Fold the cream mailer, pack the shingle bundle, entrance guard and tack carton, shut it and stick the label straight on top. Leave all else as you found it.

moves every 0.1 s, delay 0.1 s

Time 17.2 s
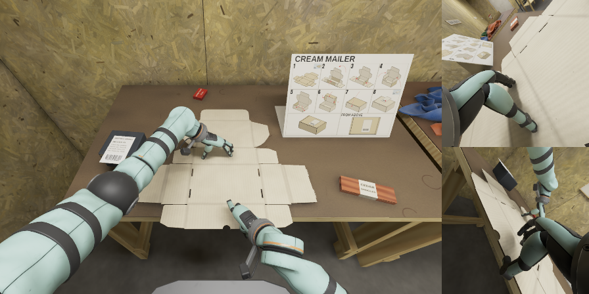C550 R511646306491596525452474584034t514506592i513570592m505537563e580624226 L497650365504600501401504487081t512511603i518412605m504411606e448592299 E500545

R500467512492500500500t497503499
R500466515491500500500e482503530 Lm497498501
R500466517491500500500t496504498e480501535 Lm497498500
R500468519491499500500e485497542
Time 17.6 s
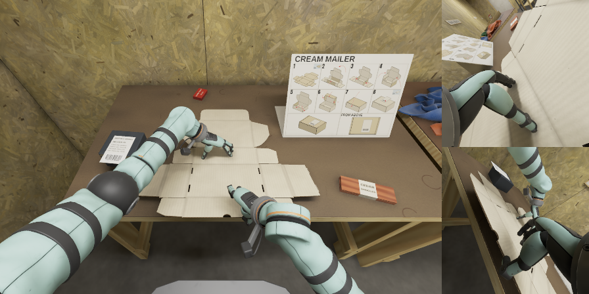C550 R512632310491599513452484586035t515506593i513570592m505537563e574625236 L497650365504600501401504487081t512510603i518412605m503410606e448592299 E500545

R500470522491499500500t496504498e494491550 Lt502498501
R500471524492500500500t496504499e498486553
R501472526492500500500e499482552
R501474528491500500500t496504499e502478551 Lm498498501
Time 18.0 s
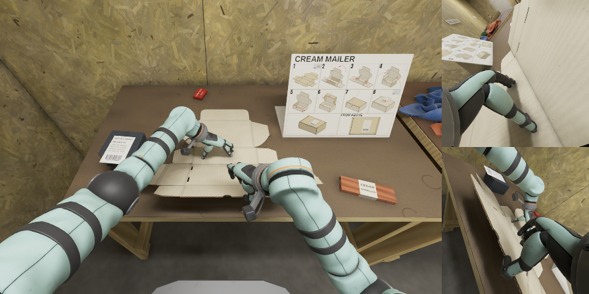C550 R512617319491600499452496588034t514507592i513570592m505537563e570620262 L497650365503600501401503487081t512511603i518412605m503410605e448592299 E500545

R500478527492500500500t497504499e500478543 Lt503498501
R501483524494500500500e497483530
R501498509499500500500t497504499e498497505 Lm499498501
R500519485506500500500 Lt503498501
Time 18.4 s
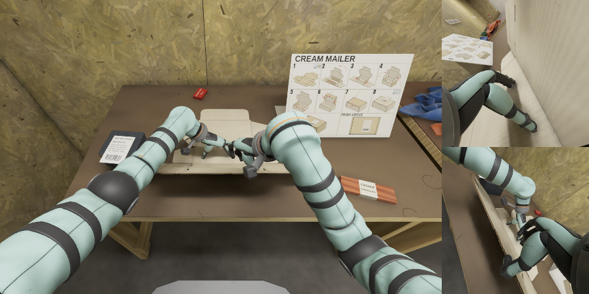C550 R512610326491599490452504588033t514508591i513570592m505537563e570613274 L497650365503600501401503488081t512511603i518412605m503410605e448592299 E500545

R500533471511500500500t496504500 Lt503498501
R500539471512500500500
R500543474512499500500e521515443 Lt504498501
R500545478512499500500t496504500e523509445
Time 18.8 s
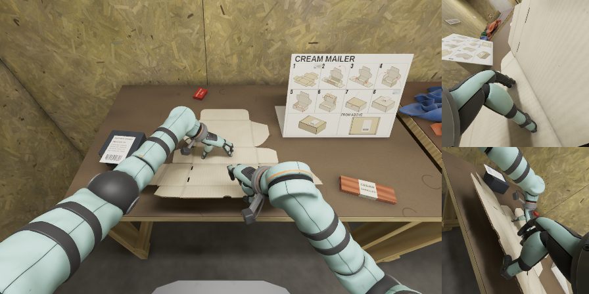C550 R511624314491599506452491588033t514508591i513570592m505537563e575621257 L497650365503600501401503487081t512510603i518412605m503410605e448592299 E500545

R501544481511500500500 Lm500499501
R501542481511500500500t496504500 Lt504498501
R500539483510499501500t496504500 L499502498
R500533487508499501500 L499489495499498502500t504498501
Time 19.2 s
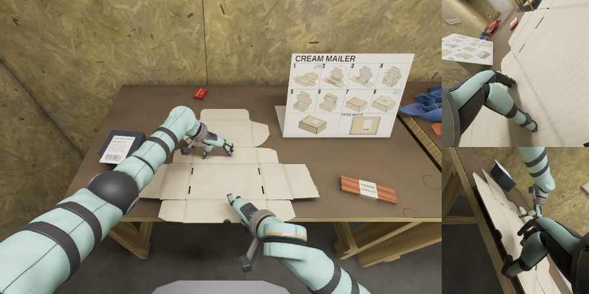C550 R511642305492597522452476585030t511510592i513570592m505537563e583623235 L497649365503600501401503487081t513510603i518412605m503410605e448592298 E500545

R500523498506500500500t501499500 L498483487499494502500
R500509512t503497500 L496486474500490501500t500501500m500501500e471527477
R499500515 L495494465500487500500t497502500e467529472
R499498508 L495499463499486499500t497502499m501501499
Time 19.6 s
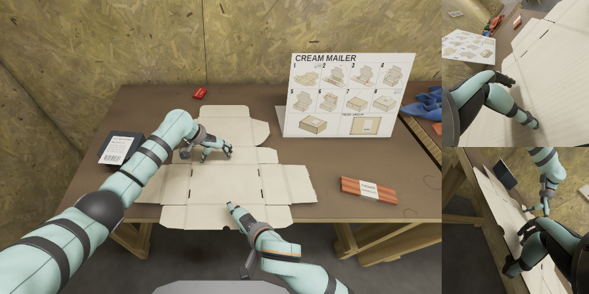C551 R511650306492595529452470583031t511510592i513570592m505537563e585622229 L496645356501600501403501476081t516509604i518412605m503409606e439601291 E500545

Rt501499500 L496505470499489499500
R500499500 L498512484
L500516495500498500500
L500514499
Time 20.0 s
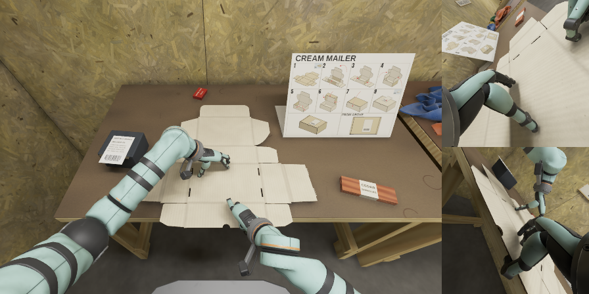C551 R511650308492595529452471583033t513508592i513570592m505537563e585622231 L495649347502600501407502464081t513512603i518412605m504410605e431610280 E500545

L499510499
Lt500498501m499500501
R500499500
Lt500497501
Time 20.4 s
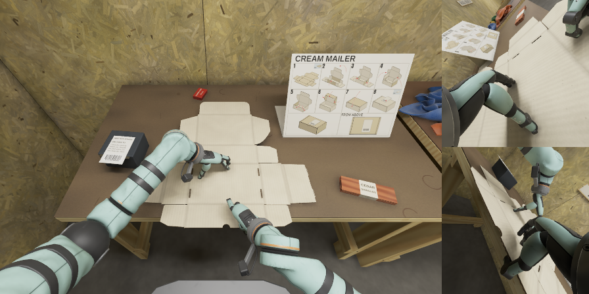C550 R511651308492595529452470583033t513508592i513570592m505537563e585622232 L495650347503600502407503463081t512512602i518412604m504410604e431611280 E500545

Lm500500502
R501493502 Lt501496501
R504485507
R509480511 L499509499t501495502m499500502
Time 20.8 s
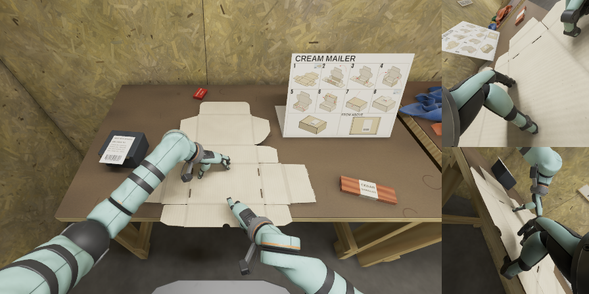C550 R512648309491595529452470583033t514508592i513570592m505537563e586622234 L495649347503600502407503463081t512512602i518412604m503410605e431610281 E500545

R514477513e513493515 Lm500501502
R517477516 Lt501495502
R517479520t497501499
R514483524t496502499 Lm503502501
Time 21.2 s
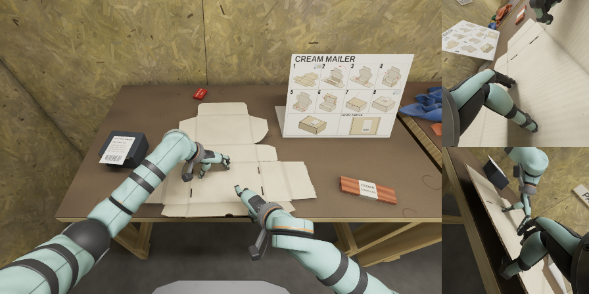C550 R518640315491595529452470583034t515507592i513570592m505537563e590620238 L495649348502600502407503463081t513511603i518412604m501409605e431610281 E500545

R509487528
R505492531
R502498533t495503499 Lm504504502
R501505531
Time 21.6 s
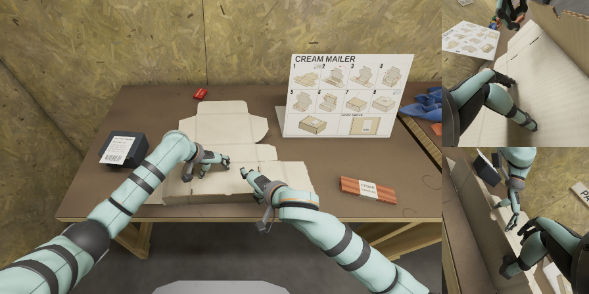C550 R521636327492595529452470583034t515507592i513570592m505537563e592617248 L495650348503600502407503463081t513510603i518412604m501408605e431611280 E500545

R501510528 Lm505505502
R501508521t495502500 Lm505505501
R501504510 Lt501498501m505506501
R501498496t497501500 Lm505506501
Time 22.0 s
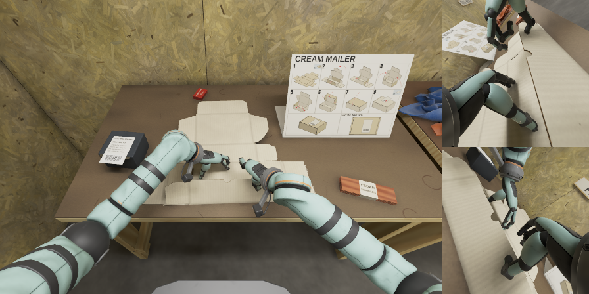C550 R521639336492595529452471583032t511509591i513570592m505537563e591615256 L495650348503600502407503462081t513510603i518412604m502409605e431611280 E500545

R501491481 Lt500497501m505506502
R501490471 Lm505506502
R500494467t500499500 Lm505506502
R497499466t501499501 Lm504507502
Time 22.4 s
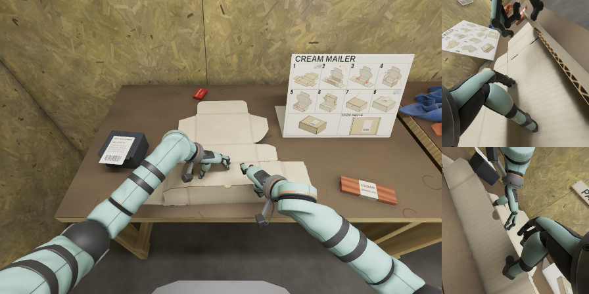C550 R521636327492595529452470583031t510509591i513570592m505537563e592616251 L495650347503600502407503462081t513511603i518412604m504409605e431611280 E500545

R494502466t502499501e501506475 Lt500497501
R498496475494500503500t502499500
R508482491483501508500t502500500
R520474507478503512500t501495506i500506507 L498500498m501507502
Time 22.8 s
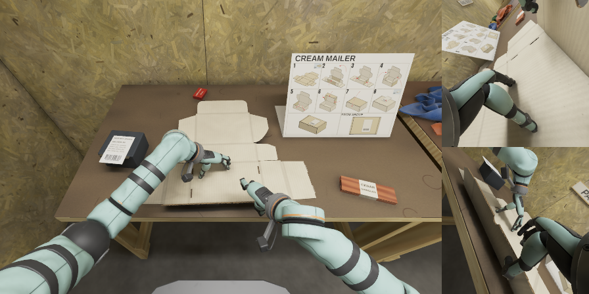C550 R521634315488597523454474585033t511508592i513570592m505537563e593618242 L495650347503600502407503463081t512511603i518412604m506409605e431611280 E500545

R531474520481506514500t501491511i500511513 L499485497499500502500t501497501
R537477528485509516500t499486511i500512511 L501479488504495504500m501507502
R539479531487512516500t502486506i501509505 L503484473510487506500t501501500m498498500
R535484531487514516500t501491501i501507500 L504493464514483507500t500503499m497495499
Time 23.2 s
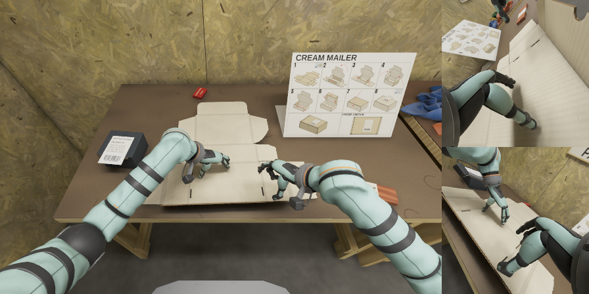C551 R534624322467594499467490594051t512496604i512584605m505537563e602610248 L495644342498600506410501457081t513508604i518412604m507416607e429611277 E500545

R527491531486515517500t501495499 L504499463515482507500
R519498533485516518500 L504506473511485505500e506516468
R515503534484517517500 L502514487506492503500
R512506533483517517500 L500518496
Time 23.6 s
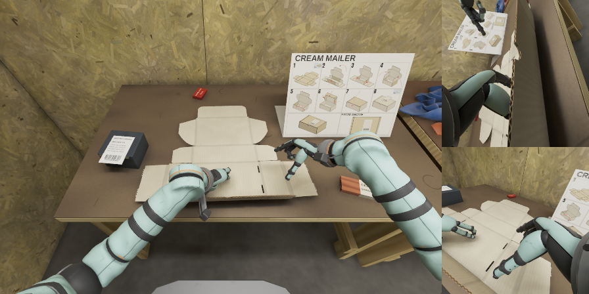C551 R545621337441580490491506599060t513490603i513588604m505537563e606605255 L496645331486596523422504437081t513511603i518412604m504411606e429620262 E500545

R510507532483516517500 L499517499
R510507531483517517500 L499511499
R510506530483517517500 L497508499
R509507531483517517500e484499520 Lt503497501
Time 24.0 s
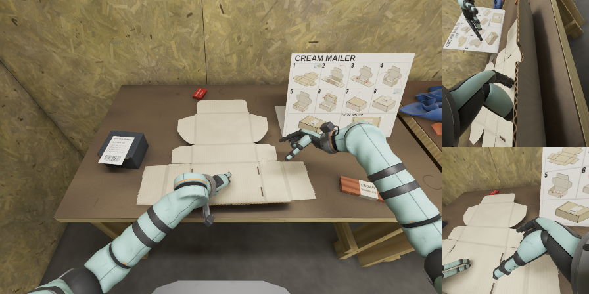C551 R550623352419557489510533594060t513489603i513588604m505537563e602604263 L496650330485596523423503437081t510512602i517411604m503411606e429621260 E500545

R508508532483517517500e483499520 Lm501500500
R506511529485515515500 Lt505497502
R504517526488512511500 Li502499500
R501524522492508506500 Lt506496502
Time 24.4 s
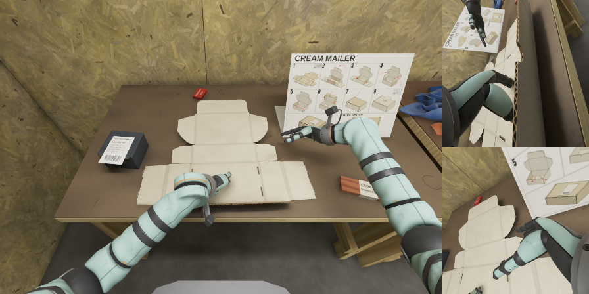C551 R554627366406533498519558579060t513489603i513588604m505537563e596603272 L496650331485596523423503436081t510512602i517411604m503410605e430621260 E500545

R497532518497504502500
R495527512 Lt506496502
R496513504500500499500 Lt507496502
R498503500
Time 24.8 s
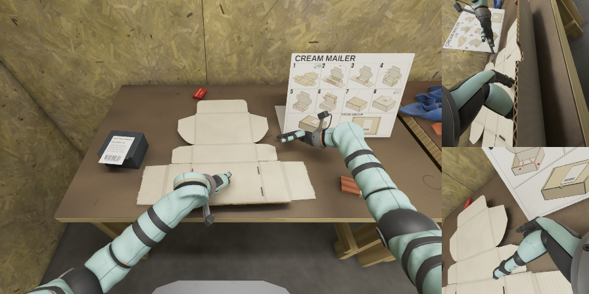C551 R553638373404528502520563575060t513489603i513588604m505537563e587601280 L496650330485596523423503437081t511512603i518410604m504410605e430621260 E500545

Lt507495502
Lt508495502
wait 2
R498499499 Lt509495502i502501500
Lt509494502
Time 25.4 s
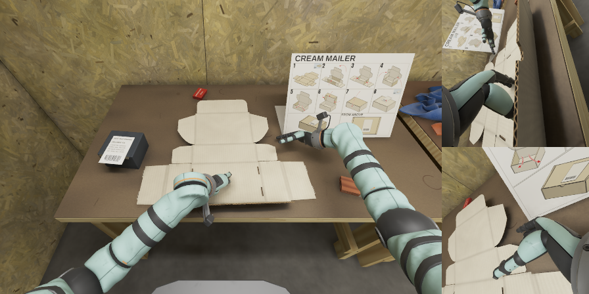C551 R553639372404529502520563575060t513489603i513588604m505537563e587601280 L496650331485596523423503437081t511512603i518410604m504410605e430621260 E500545

hold
Lt509494502m500501500
Lt510493502
R497500500
R490504503500498500500 Li501502501
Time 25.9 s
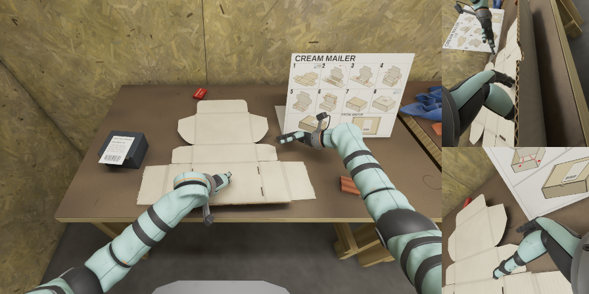C551 R553639372404529502520563575060t513489603i513588604m505537563e587602280 L496650331484596523423503437081t511512603i518410603m504410605e430621260 E500545

R483508506500497500500
R479508506500498499500 Lt511492503i501503501m499501500
R479506504500499499500
R480502501
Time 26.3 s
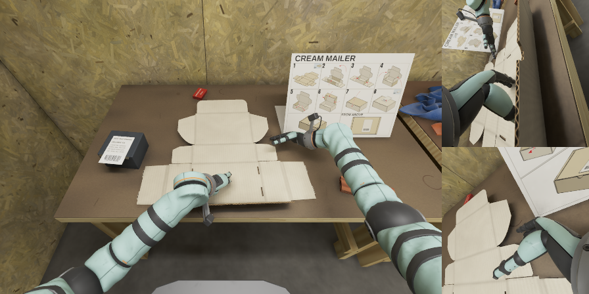C551 R547642374404529499518563576060t513489603i513588604m505537563e582600284 L496650331484596523422502437081t512512603i518410604m504410605e430621260 E500545

R480500498
R480499497 Li501505501m501499500
R480498496 Lt511491502i501506501
R480498495 Li501508502
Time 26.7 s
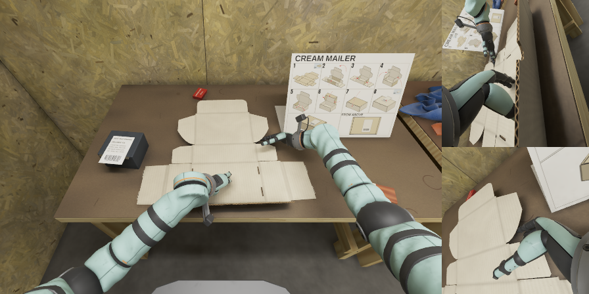C551 R537643374404529498518563576060t513489603i513588604m505537563e578603283 L496650331484596523422502437081t512512603i518410603m503411605e430621261 E500545

R480497495 Lt512491503i501510503
R479497494500499500500 Lt512490503i500513504
R479496492501498501500 Li500514504
R487490488505493503500 Lt509488504
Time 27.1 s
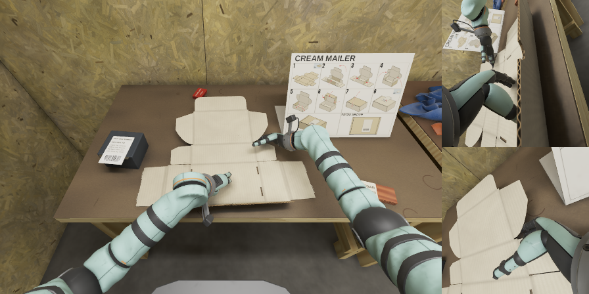C551 R531642373404529498518562576061t513489603i512590603m505537563e577604282 L496650330485596524422503437081t514514602i518413604m504410605e429621260 E500545

R496482486510488506500 Lt509487504i502513503
R503481483514485507500 Lt508486504
R506482481516484507500i502499501 Lt507485504
R506485479518483505500 Li503512502
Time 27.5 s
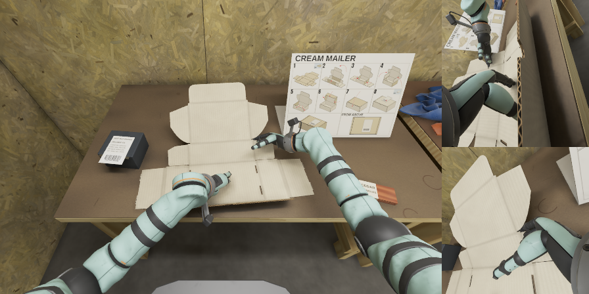C551 R529636365404524486499550587062t513489603i512590603m505537563e579608277 L496650331486596524422504437081t515514602i516414605m504410605e429621260 E500545

R506489478521483502500i503498501 Lt506484504
R506492477523483501500i503496502 Lt506483505
R505494477524483501500i503495502 Lt506482505
R504497477523485501500 Lt505481505i504512503
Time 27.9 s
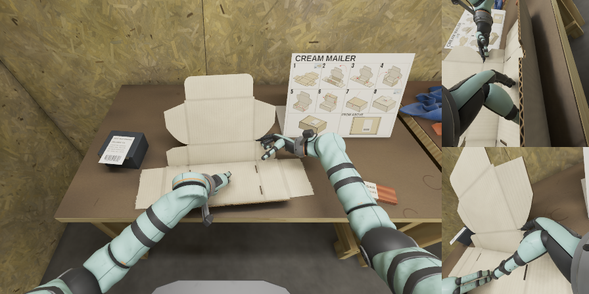C551 R532632355409528470475520595063t513489603i512592602m505537563e581611272 L496650331486596524423504437081t515514602i516414605m504410605e429621260 E500545

R503500476520488500500i503494502 Lt505481505
R501503474516494497500i502495502
R500505473513500495500i501495502 Lt504481505i503512502
R499507474511503495500
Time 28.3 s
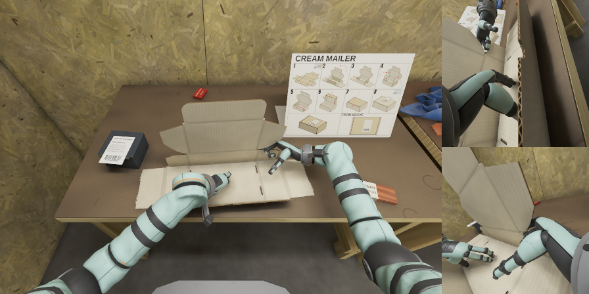C551 R534633346414538467463496593062t513489603i514590603m505537563e582614266 L496650331486596524423504437081t515512602i517415605m504410605e429621260 E500545

R499507478509503495500 Lt503481504
R499504487505501497500i500494502 Lt503481504
R498499499501499500500i500493502 Lt503481504
R497493518492496504500
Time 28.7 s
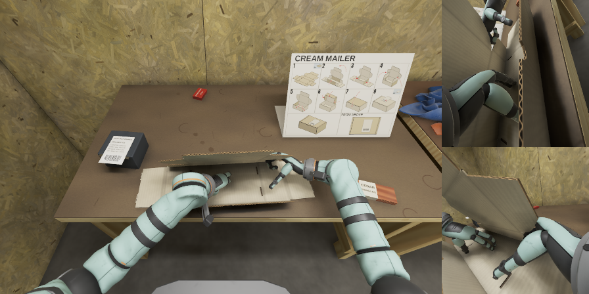C550 R534636338415548477467486593062t513489603i514591603m506537563e581619255 L496649331486596524423504437081t514512603i518416605m504410605e429621260 E500545

R497489534484495507500 Lt504480504
R496490538479501506500i499495501m499500500
R495494534477509503500
R494499526478512501500i499497501 Lt503480504i501511502
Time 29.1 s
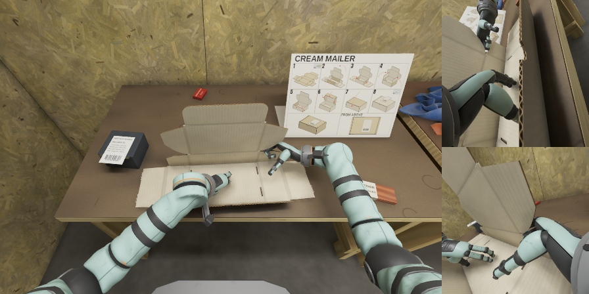C550 R533632350412533467467505594059t513489603i514586604m505536562e581611272 L497650331486596524423504437081t513511603i519415605m504410605e429621261 E500545

R494501520481512500500i499499500
R495502517482512499500
R497503516484511499500i500499500
R507503513490507500500i500498500 Li501511502
